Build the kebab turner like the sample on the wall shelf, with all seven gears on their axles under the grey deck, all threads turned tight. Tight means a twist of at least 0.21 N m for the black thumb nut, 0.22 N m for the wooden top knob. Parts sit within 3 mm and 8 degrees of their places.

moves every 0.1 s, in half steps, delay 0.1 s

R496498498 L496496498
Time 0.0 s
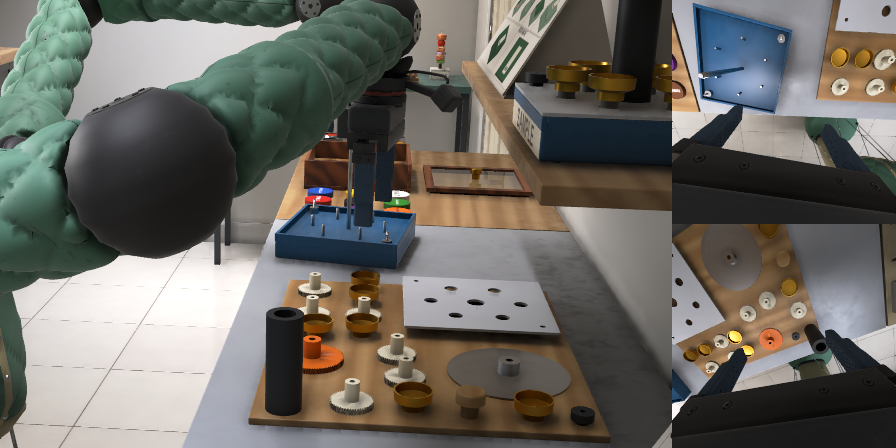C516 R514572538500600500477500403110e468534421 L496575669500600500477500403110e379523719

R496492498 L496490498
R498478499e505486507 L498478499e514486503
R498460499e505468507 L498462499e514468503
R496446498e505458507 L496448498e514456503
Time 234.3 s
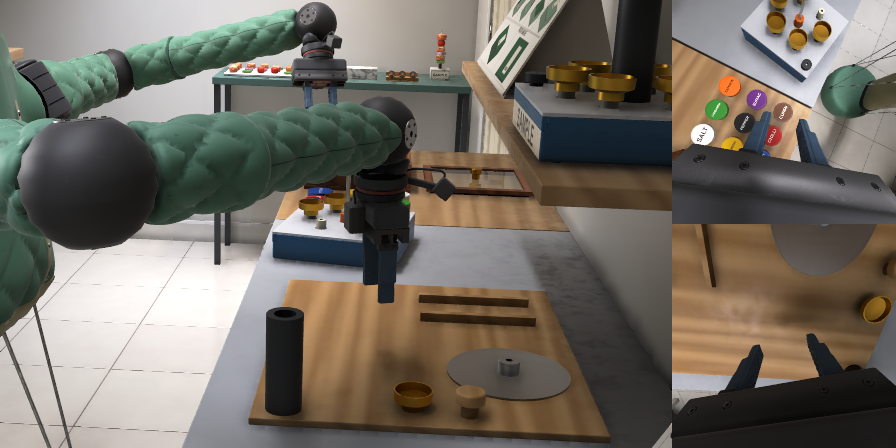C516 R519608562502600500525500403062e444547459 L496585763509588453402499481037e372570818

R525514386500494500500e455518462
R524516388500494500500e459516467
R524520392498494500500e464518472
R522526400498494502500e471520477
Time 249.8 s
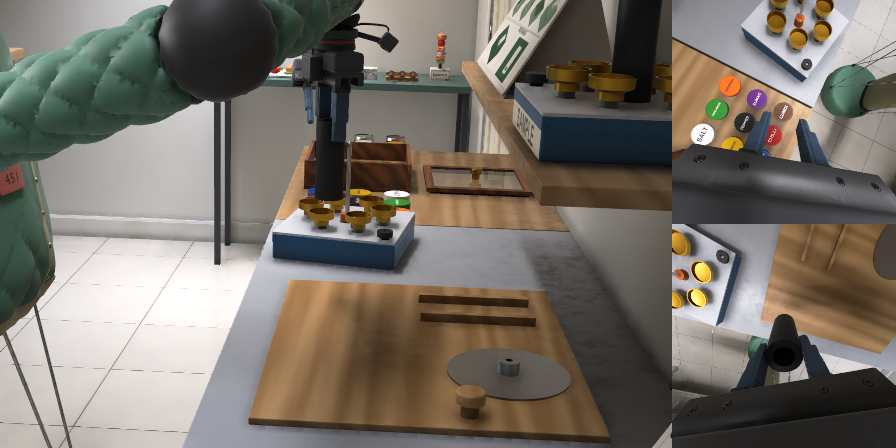C516 R501565630500600500545500411043e473517510 L496585763509588453402499481037e373570818

R509466605e535482609
R510468603e531484610
R510470601e526486612
R510472601e522488613
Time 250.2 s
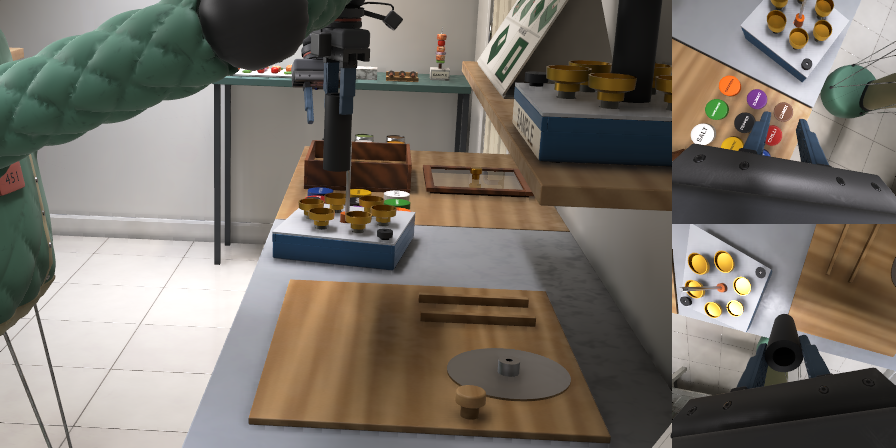C516 R504558653500600500545500411043e478512531 L496585763509588453402499481037e373570818

R510474603e517492616
R510474603e513494618
R509476605e511498621
R509482607e508502623
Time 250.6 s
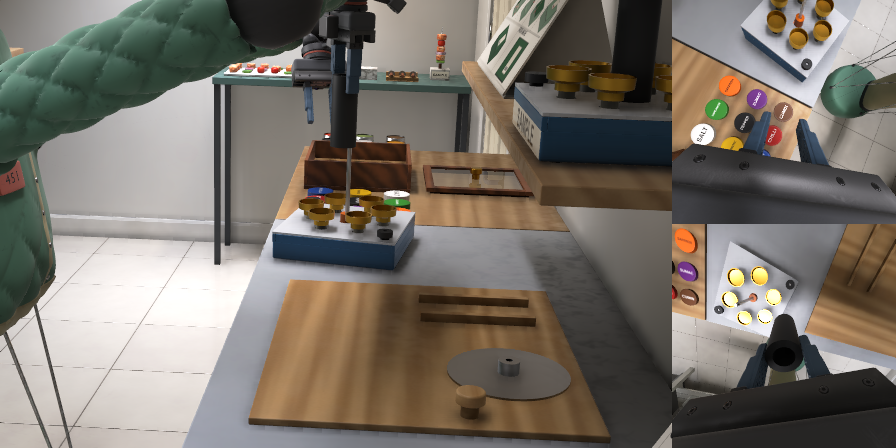C516 R507553675500600500545500411043e481509554 L496585763509588453402499480037e373570818

R510492601e505508618
R508504574
R504512547
R501510520
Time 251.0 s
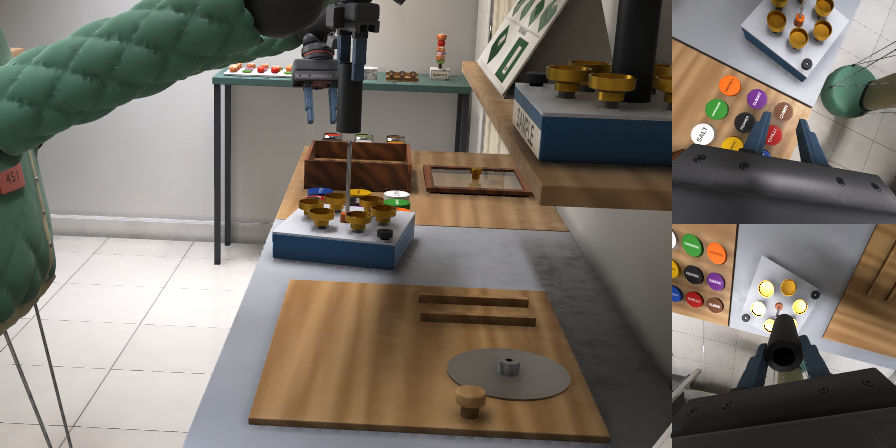C516 R509553694500600500545500411043e481510571 L496585763509588453402499481037e373570818

hold
hold
hold
R496510497
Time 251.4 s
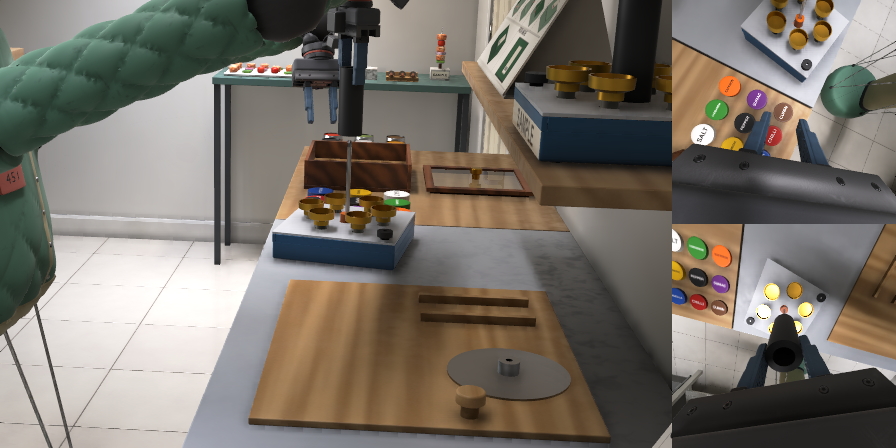C516 R509555696500600500545500411043e481510572 L496585763509588453402499481037e373570818

R498524498498500498500
R498536498
R496546497
R498564498
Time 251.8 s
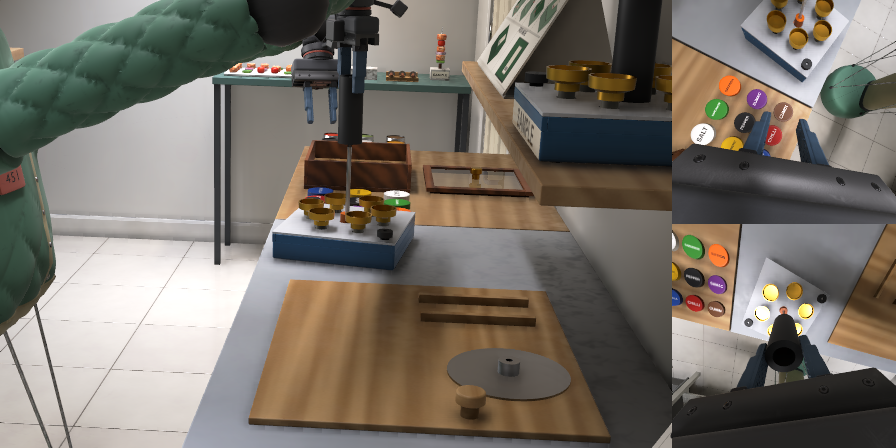C516 R509561696501600499545499411043e483514571 L496585763509588453402499480037e373570818

R498580498e517544509
R496586497e516546511
R496586497e516548511
R496572497e514546512
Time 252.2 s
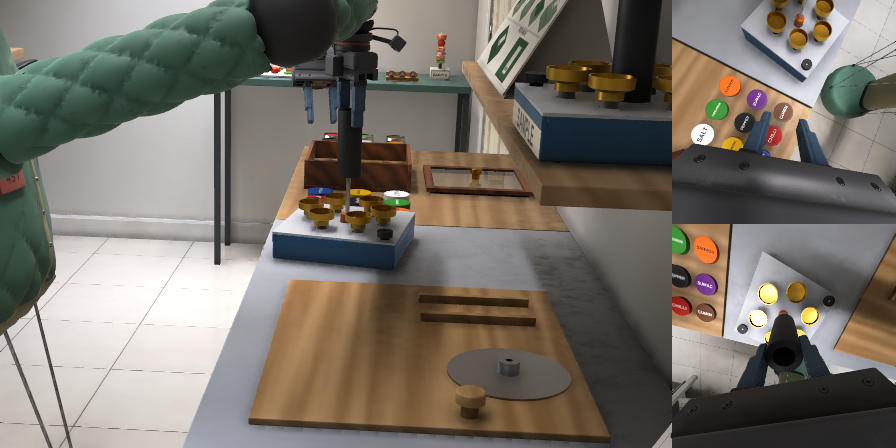C516 R509578696501600500545499411043e486522571 L496585763509588453402499481037e373570818

R498552498e512540514
R496528497e508528513
R496508497e504514513
Re502508512
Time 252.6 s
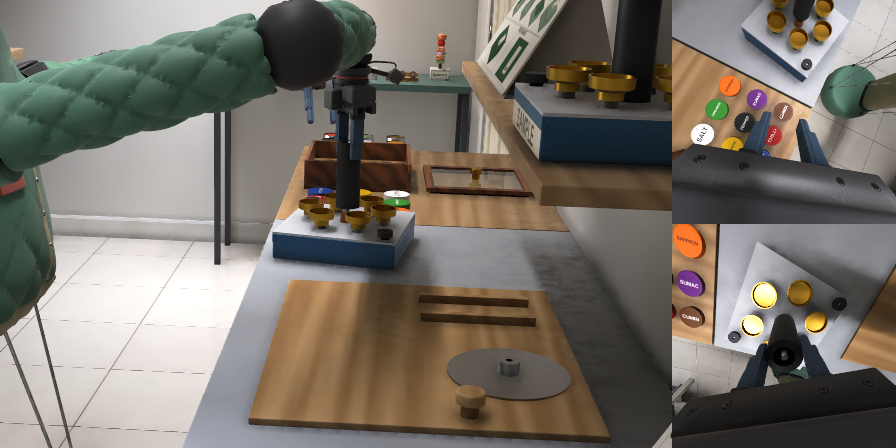C516 R509589696501600500545499411043e487525571 L496585763509588453402499481037e373570818

hold
hold
R498500498502500500500
R498506500
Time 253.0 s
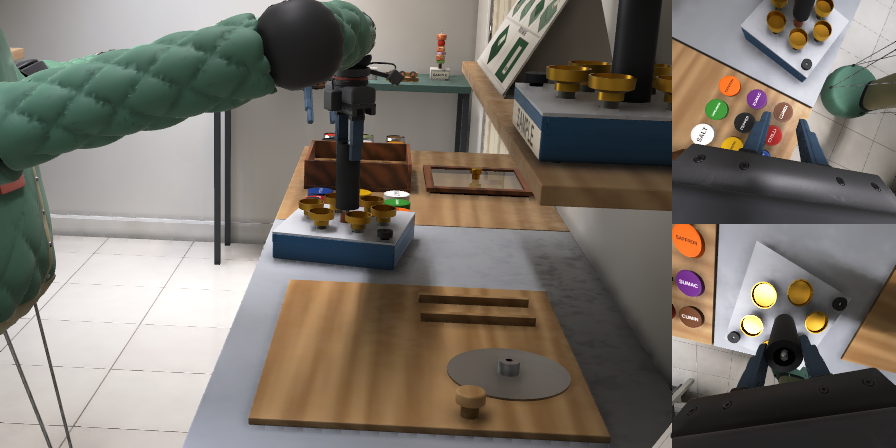C516 R509589696501600500545500411043e487526570 L496585763509588453402499481037e373570818

R498510498
R498510498
R498510498
R498510500
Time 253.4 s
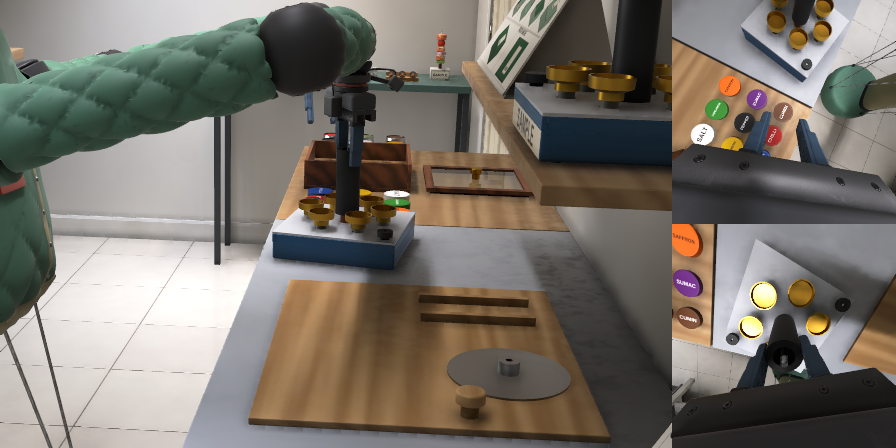C516 R509592696501600500545500411043e488527570 L496585763509588453402499481037e373570818

hold
R496500497
hold
hold
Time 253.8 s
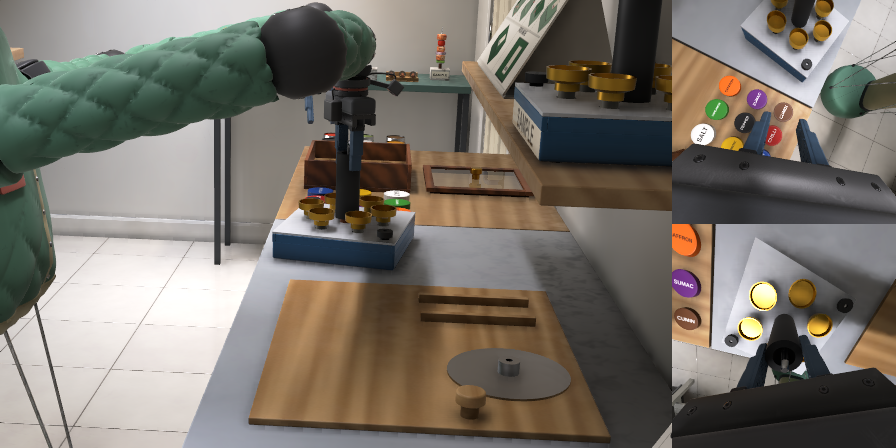C516 R509593696501600500545500411043e488528570 L496585763509588453402499481037e373570818

R498504498
R498512498
R498510498
hold
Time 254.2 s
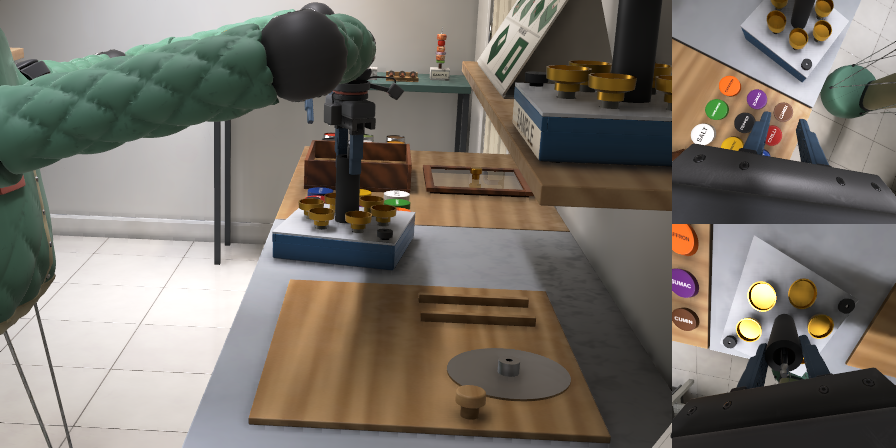C516 R509595696501600500545500411043e488529570 L496585763509588453402499481037e373570818

R496498497
hold
R498500498500500500517
hold
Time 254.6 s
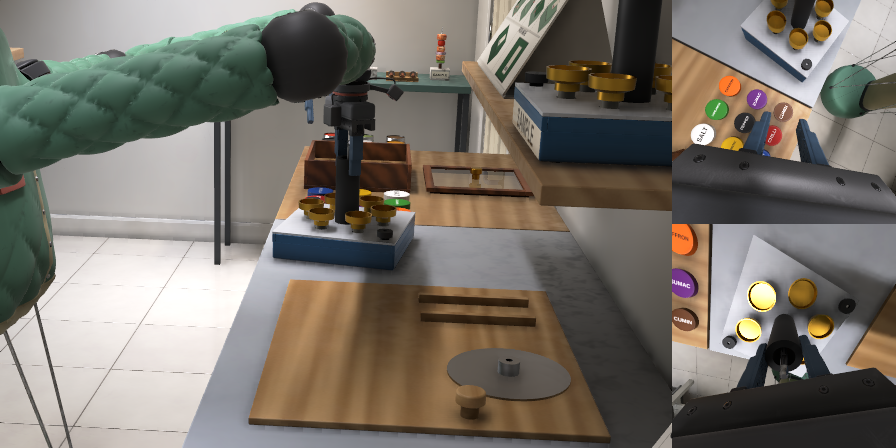C516 R509595696501600501545500411043e488529570 L496585763509588453402499481037e373570818

hold
hold
R496496499
hold
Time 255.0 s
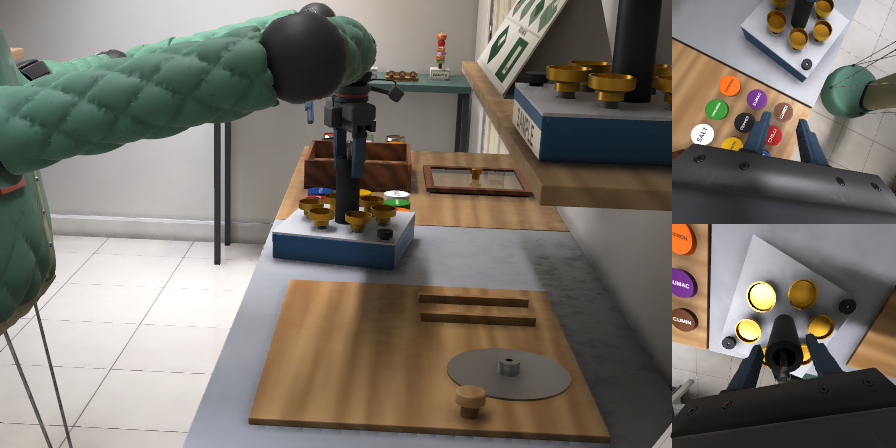C516 R509596696501600500545500411060e488530570 L496585763509588453402499481037e373570818

hold
hold
R498474498
R499448496
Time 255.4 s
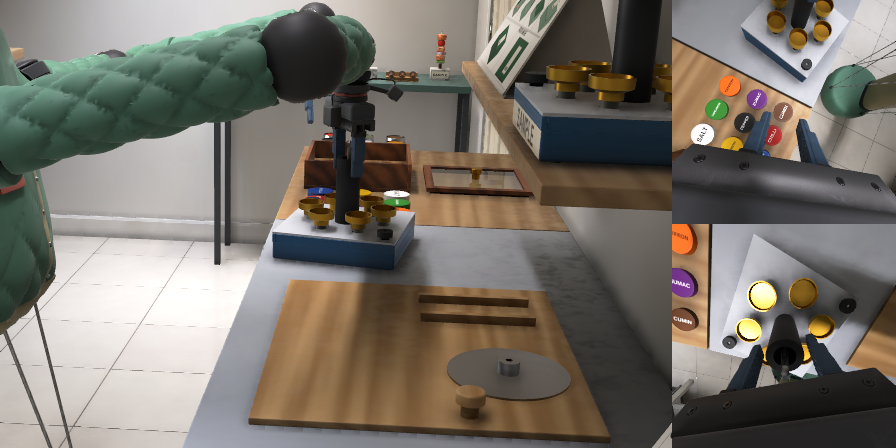C516 R509594696501600500545500411060e488529570 L496585763509588453402499481037e373570818

R500424488502500498500e489468502
R502412476503500494500
R508418449504502490500
R513438421506502491500
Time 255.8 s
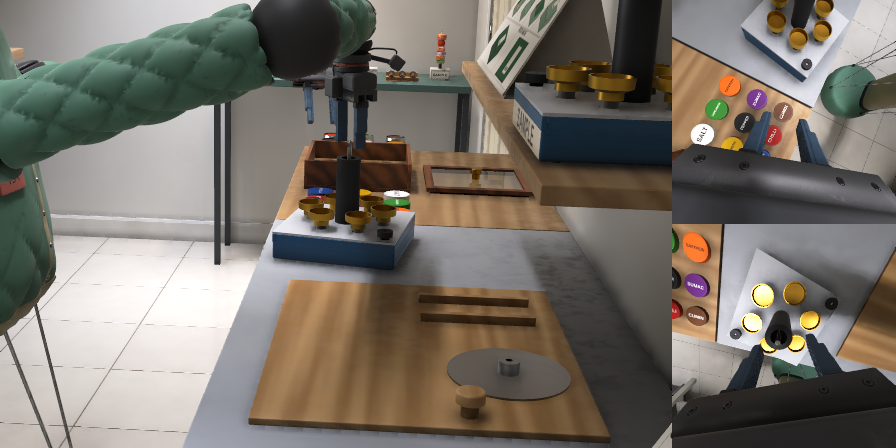C516 R510578691504600502544500410060e485520564 L496585763509588453402499481037e373570818

R522466400505502493500
R530490391503502492500
R532508392503502494500e494510412
R531516396503502494500
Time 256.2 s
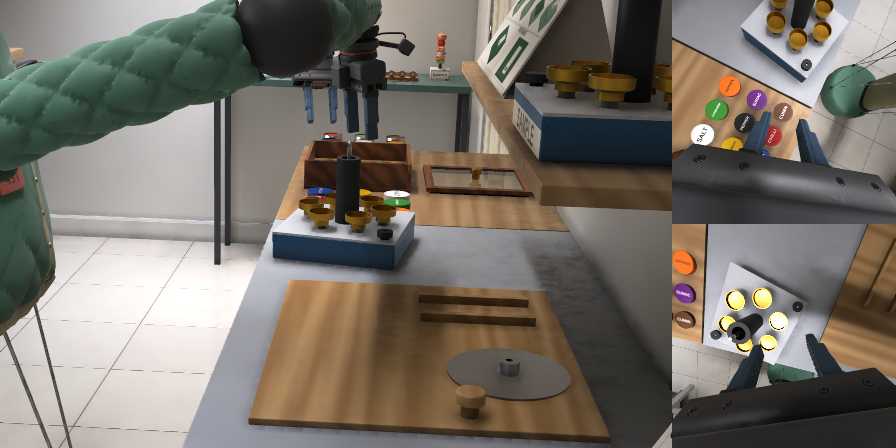C516 R516575669510599505543501410060e483519542 L496585763509588453402499481037e373570818

R532520394501504494500
R532524394501504494500
R532526394503502494500
R531528396503502494500e484528422
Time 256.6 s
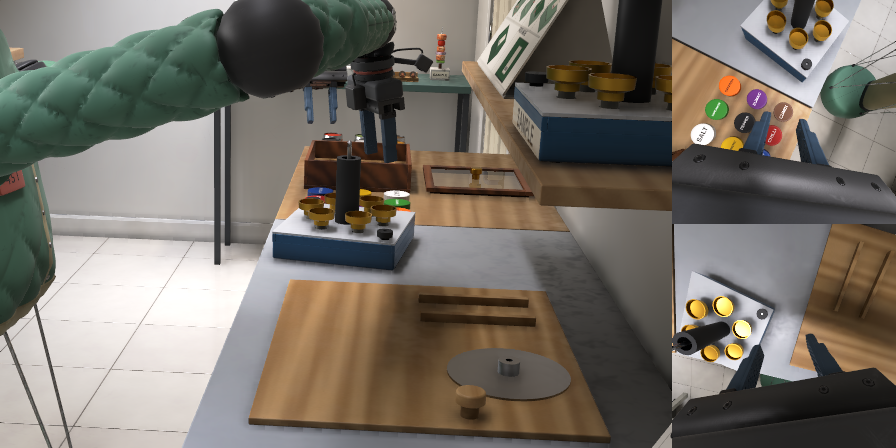C516 R523580648514599507541500409060e480523522 L496585763509588453402499480037e373570818

R534530394e480526424
R533528396501502494500
R531530396501502494500
R533528398503504494500
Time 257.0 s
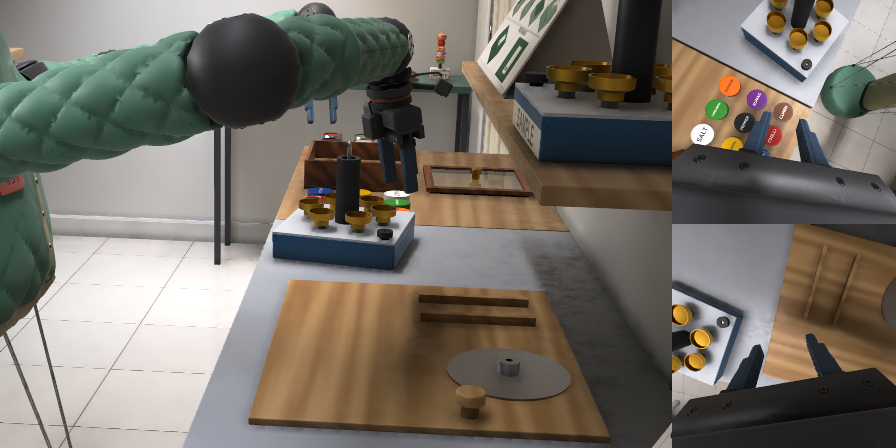C516 R530587626518598508540500408060e474528503 L496585763509588453402499481037e373571818

R533530396503504496500e473534431
R533530396501502496500e472530437
R533530396501502494500e470530438
R533530398503502494500e469534440
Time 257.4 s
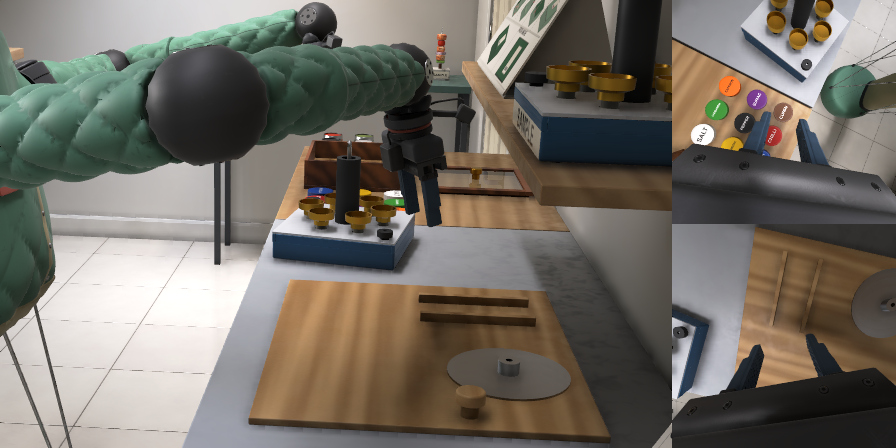C516 R538594604521597509538500408060e466534487 L496585763509588453402499481037e372570818

R533532396503502494500e467536442
R533532398501502494500
R533534398501504494500
R535532398503504494500
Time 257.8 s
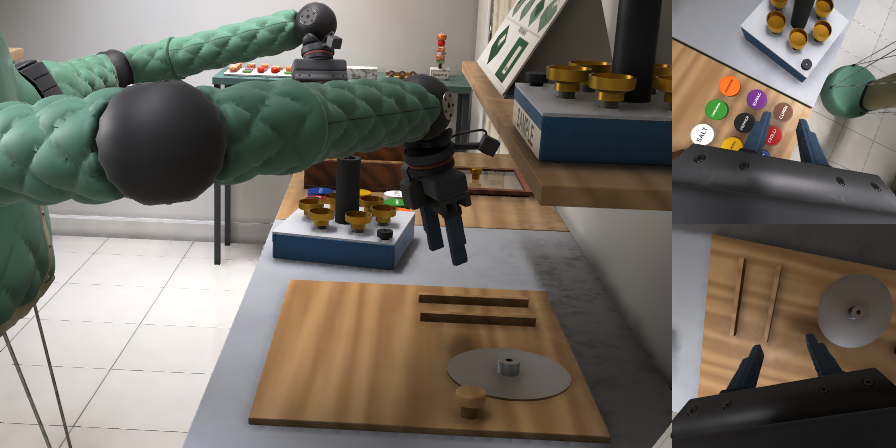C516 R545602583525596510536500407060e458541474 L496585763509588453402499481037e372571818

R535536400503502494500e470534459
R536540403501502494500e473530465
R536544407501504494500e478532472
R536550415501504494500e480536474
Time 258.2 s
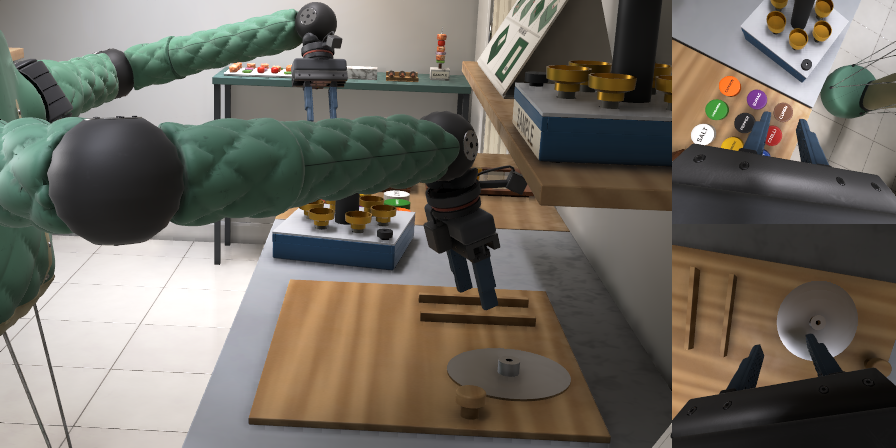C516 R553611563529595511535501406060e450548464 L496585763509588453402499480037e372570818

R531546434501502494500
R523536461501502494500
R511520484
hold
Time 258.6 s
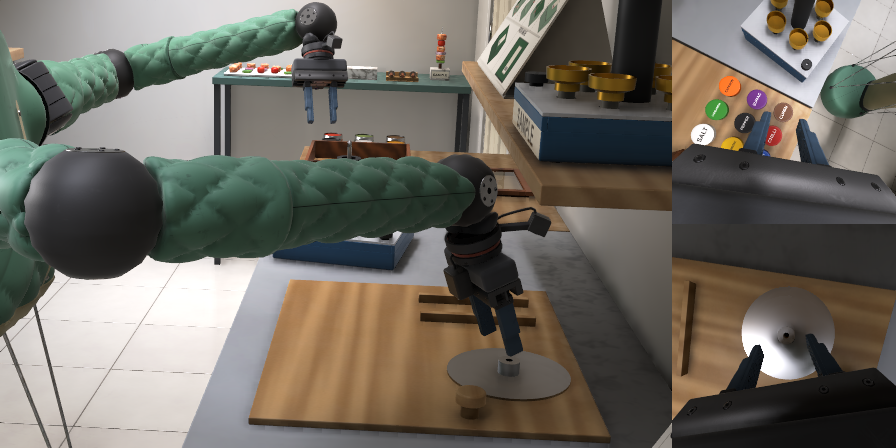C516 R559619553532594512533500406060e448553461 L496585763509588453402499481037e372571818

hold
hold
R504514499500500500488
R510530502
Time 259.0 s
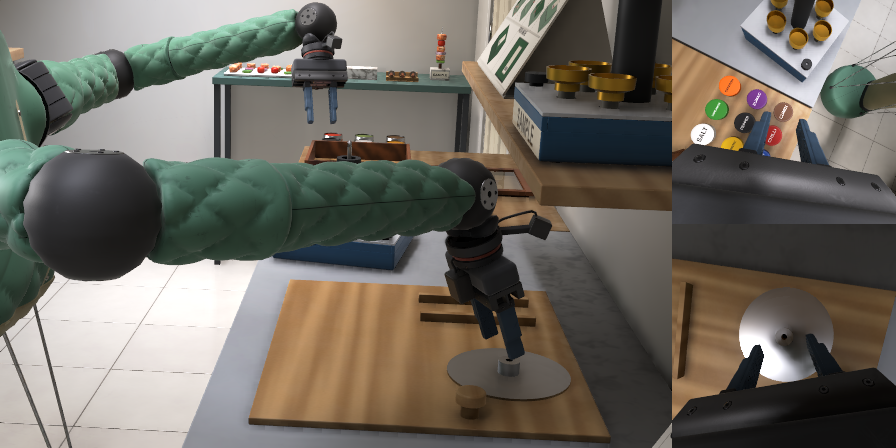C516 R559620553533594511533500406060e448553461 L496585763509588453402499481037e372570818

R512538504
R510530504
R504518501
hold
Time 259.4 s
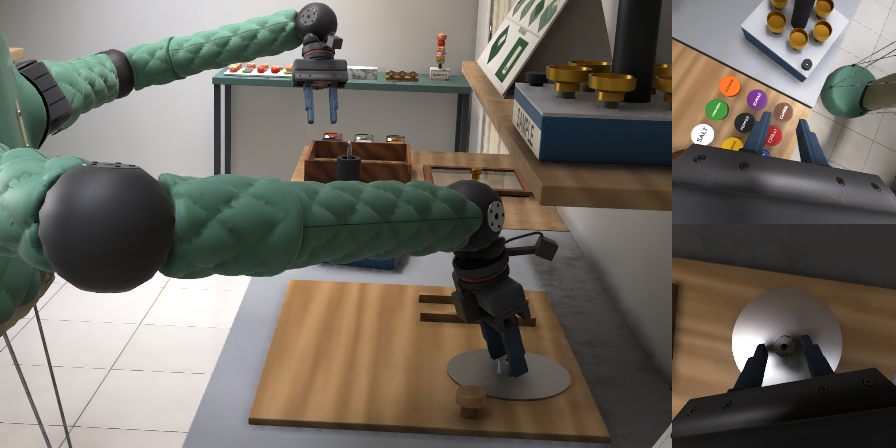C516 R561627554532594511533500406048e450556463 L496585763509588453402499481037e372570818

hold
R498496498
hold
hold
R498498498502500500468
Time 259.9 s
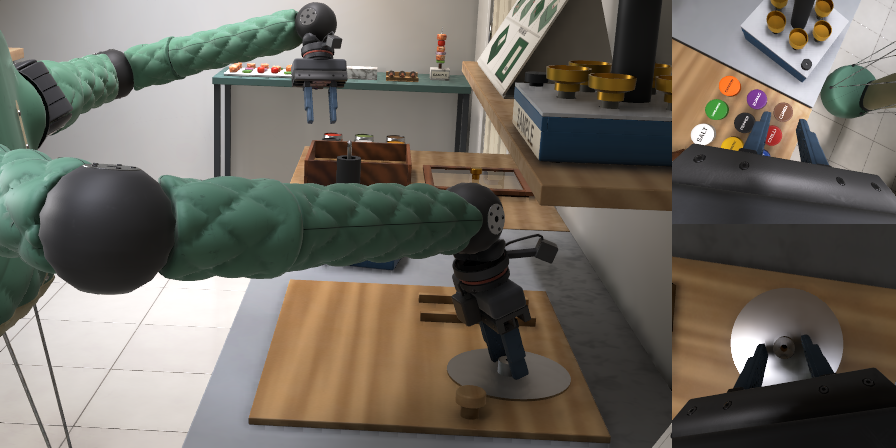C516 R561627554532594511533500406048e450556463 L496585763509588453402499481037e372570818

hold
R498498498500500500500
hold
hold
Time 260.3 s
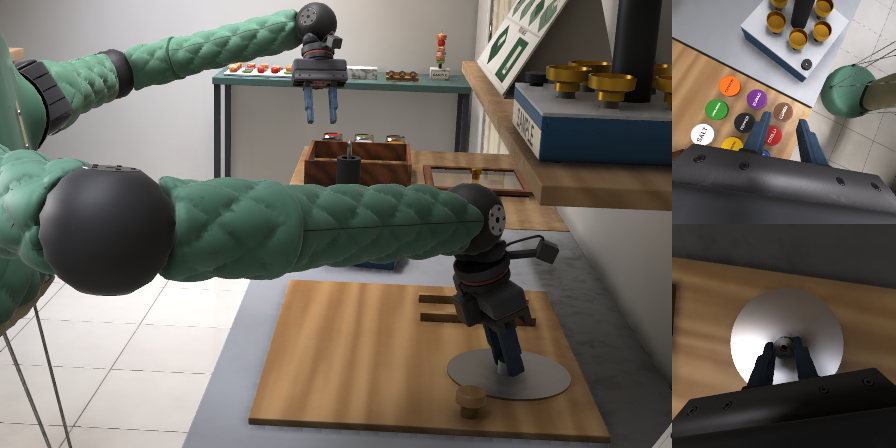C516 R561627554532594512533501406026e450556463 L496585763509588453402499481037e372570818

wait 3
R495474503
R491450515e510480512
R483432542e515466519
R473428568
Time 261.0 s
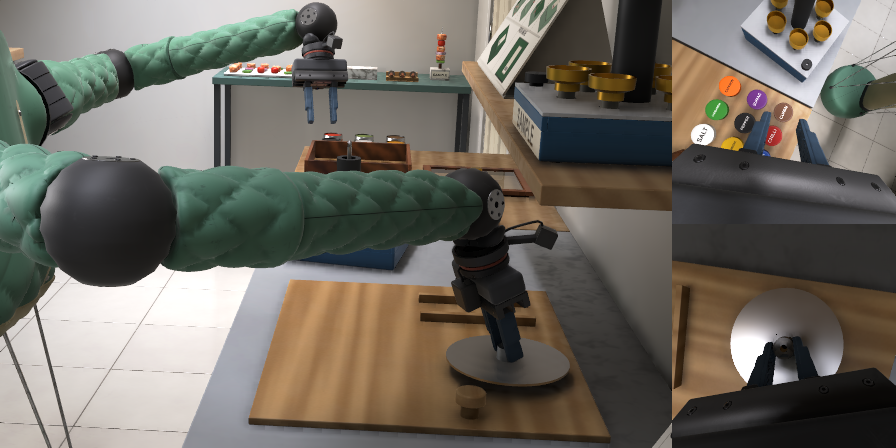C516 R560619558532594512533500406026e451552464 L496585763509588453402499481037e372570818

R465434588500500498500
R462442593
R462452595
R462454595e540472551
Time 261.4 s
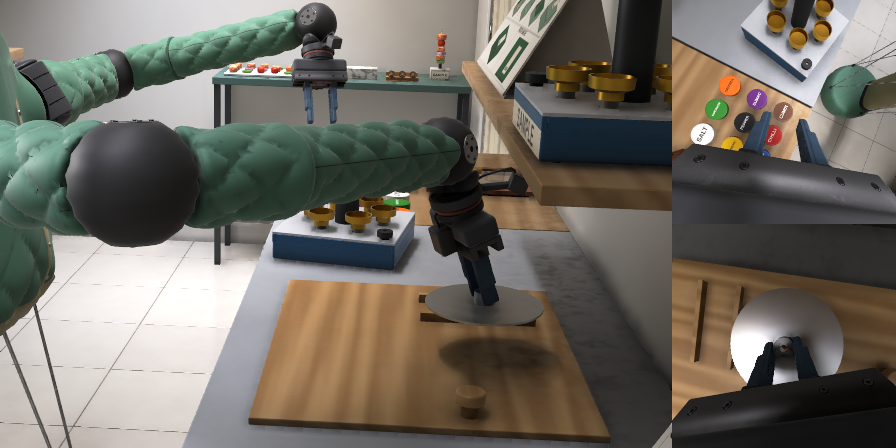C516 R553607577533594511533500406026e456546471 L496585763509588453402499481037e372570818

R461456599e542470555
R460456599e543472560
R459456601e544470566
R462458599
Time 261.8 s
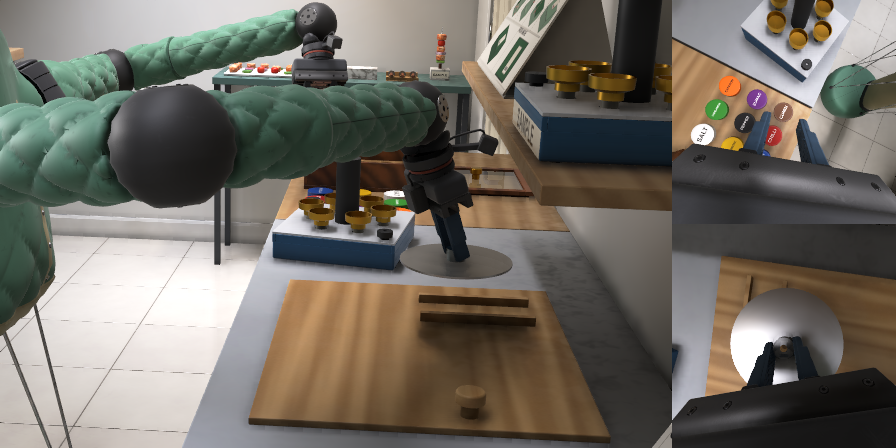C516 R545599598533594511533500406026e464539482 L496585763509588453402499481037e372570818

R460462599
R462460599
R462460599
R459460601e539470583
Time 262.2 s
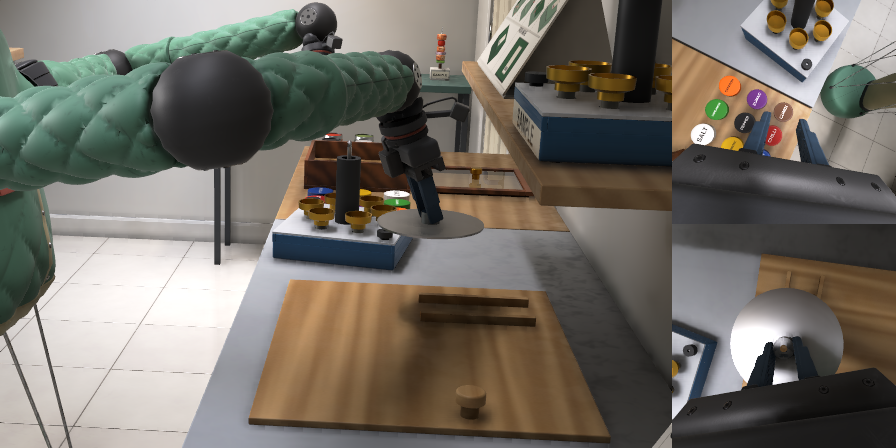C516 R537591619533594511533500406026e471533496 L496585763509588453402499481037e372570818

R460462599e535470585
R462460599e534472589
R462462597e532478588
R462460599e530476592
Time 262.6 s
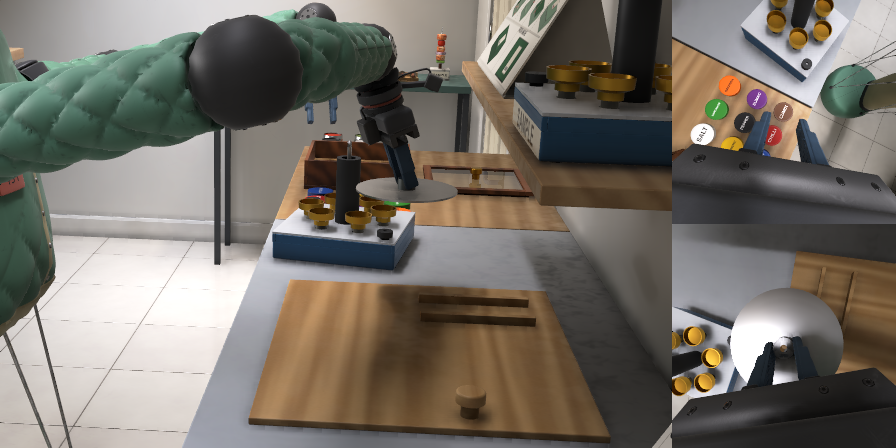C516 R530584641533594511533500406026e477525512 L496585763509588453402499481037e372570818

R459462601e527478596
R460464599e523478597
R460466599e520480601
R459466601e518482602
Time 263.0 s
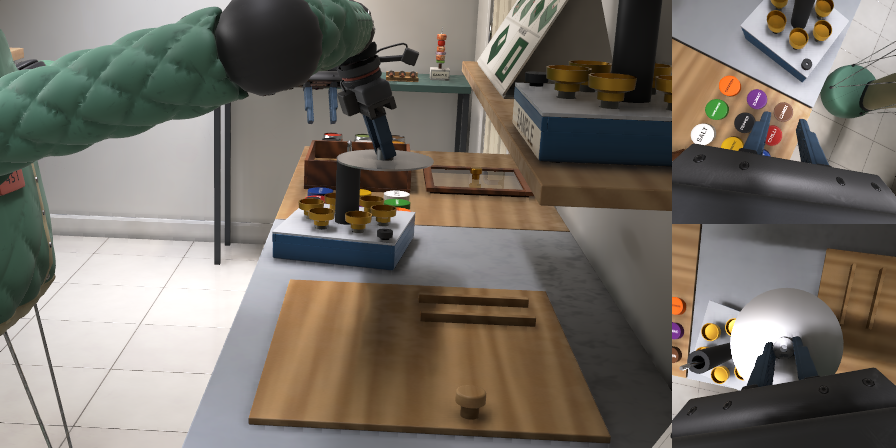C516 R522577662533594511533500406026e481519531 L496585763509588453402499481037e373570818

R461468601e515484606
R459474603e513488609
R459482603e508492611
R460492595e507500605
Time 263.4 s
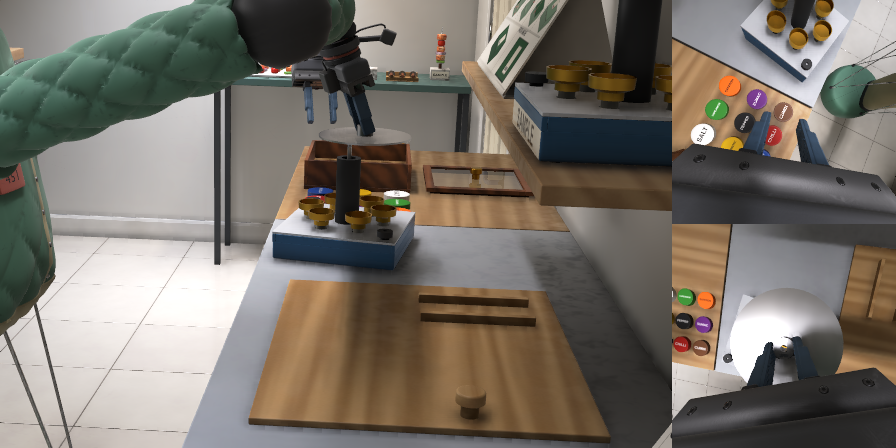C516 R514573684533594511533500406026e483515552 L496585763509588453402499481037e373570818

R468504574e506508586
R480514547502500500500e506514560
R491512521
hold
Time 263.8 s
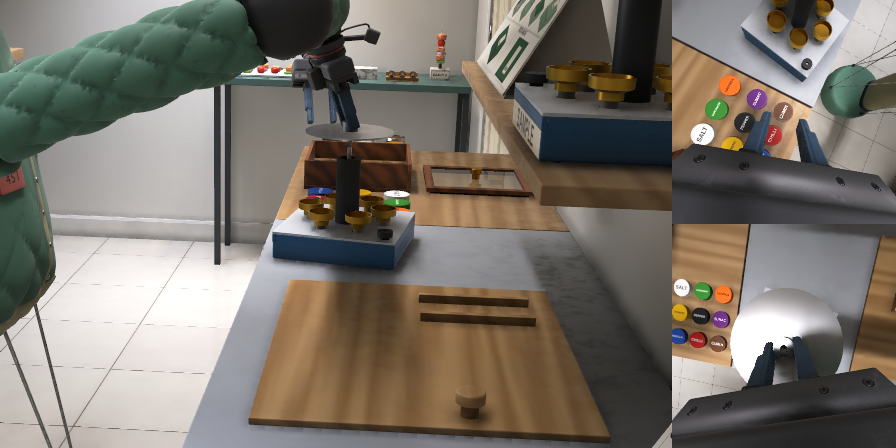C516 R509575696532594512533500406026e483515563 L496585763509588453402499481037e373570818

hold
hold
R496502497498500500500
R498508498498500502500
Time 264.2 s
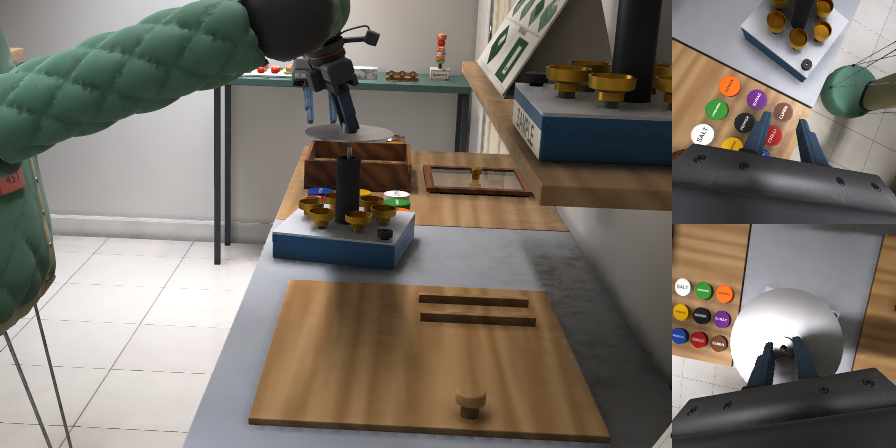C516 R509576696532594512533500406026e484515563 L496585763509588453402499481037e373570818

R498512498
R498512498
R496510497
R496510497
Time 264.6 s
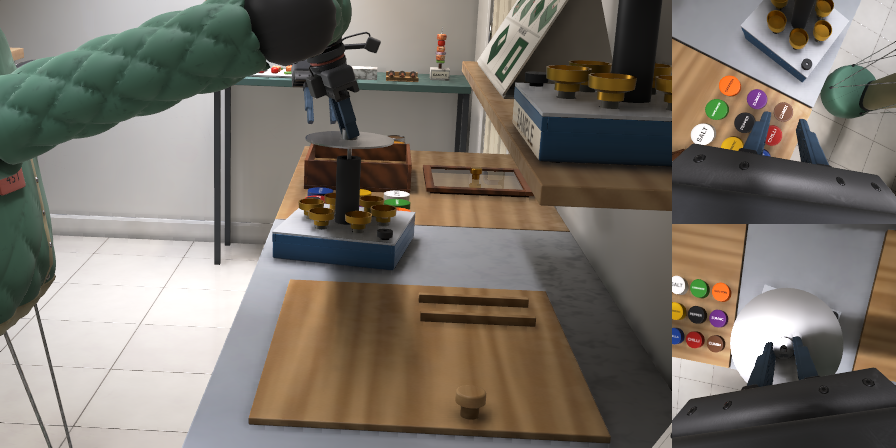C516 R509579696532594511533500406026e484517563 L496585763509588453402499481037e373570818

hold
hold
hold
R496502497
R496506497
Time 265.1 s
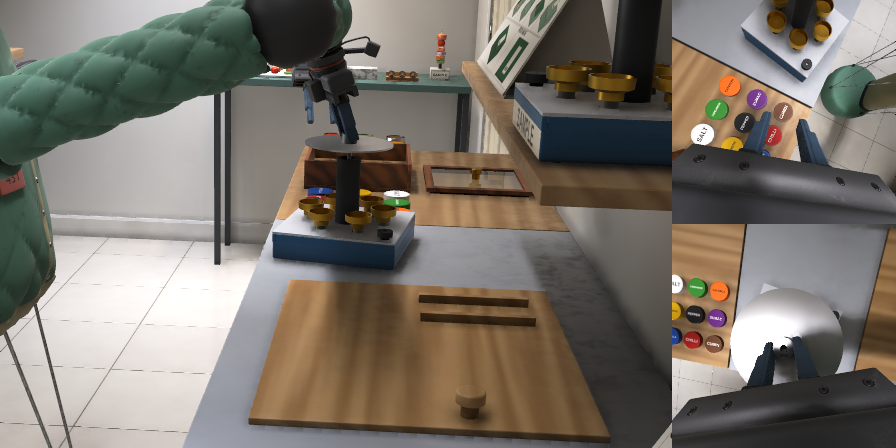C516 R509580696532594511533500406026e485518563 L496585763509588453402499481037e373570818

R498510498
R496510497
hold
R498510498
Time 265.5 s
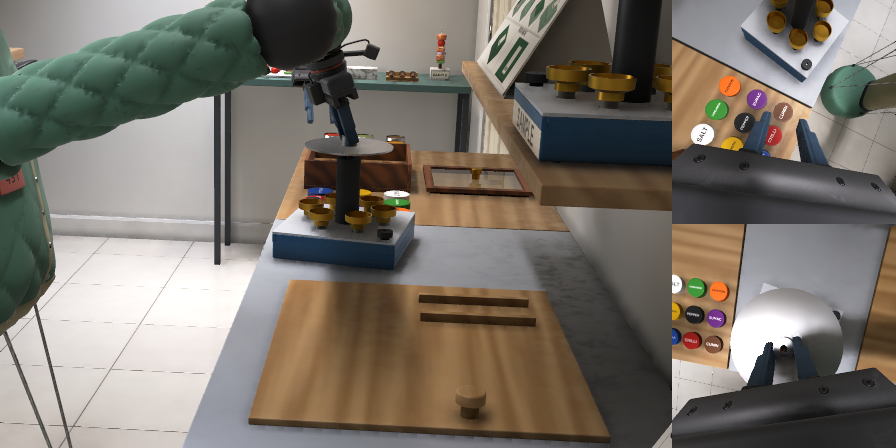C516 R509581696533594512533500406026e485518563 L496585763509588453402499481037e373570818

hold
hold
R496504499
R496500501
R494498501
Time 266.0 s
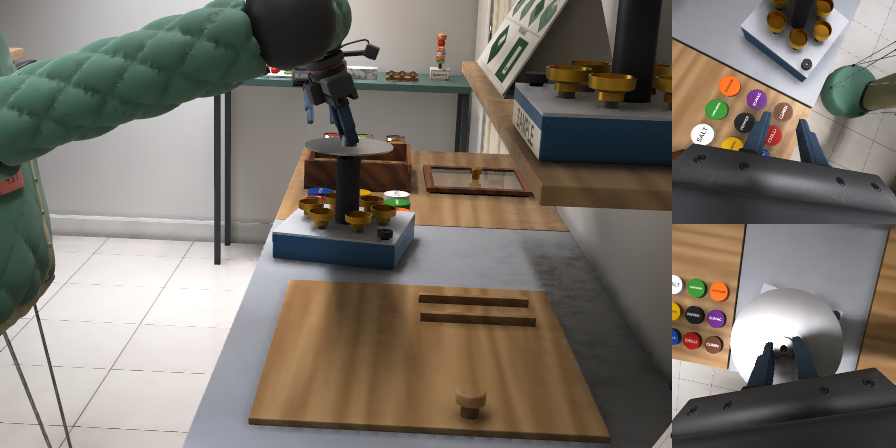C516 R509581696532594511533500406026e485518564 L496585763509588453402499481037e373570818

R494498497
R495498495
R495498493
R499498494
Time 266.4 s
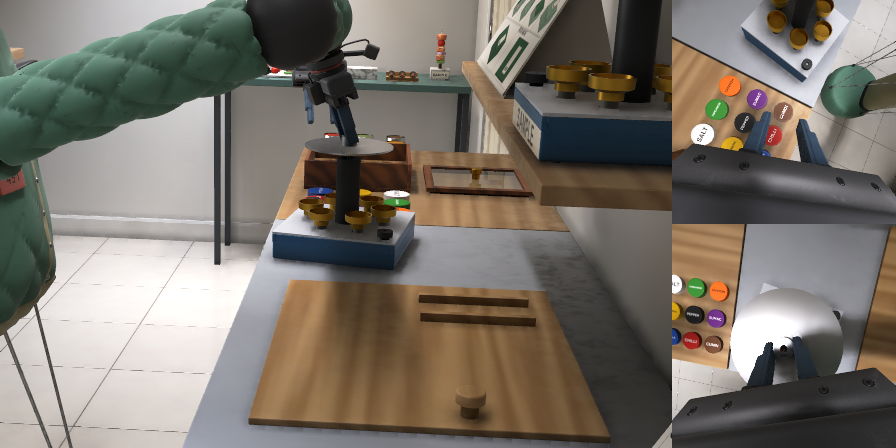C516 R509581696532594511533500406026e485518563 L496585763509588453402499480037e373570818

R501498494
R502498498
R500498502
R495496503
